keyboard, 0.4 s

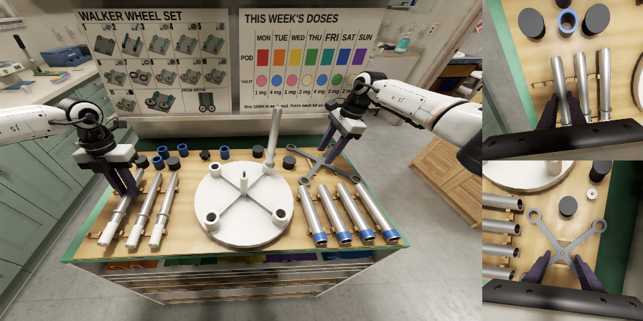R 317 429 480, -12 99 0, -4 0 100, 60. L -346 441 311, 2 99 -11, 100 -1 2, 24. Base. Head -3 44. Camera 493, 0 69 72, 100 0 0

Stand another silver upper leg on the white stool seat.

L> d37 r47 w16 i11 e7 l7 x24
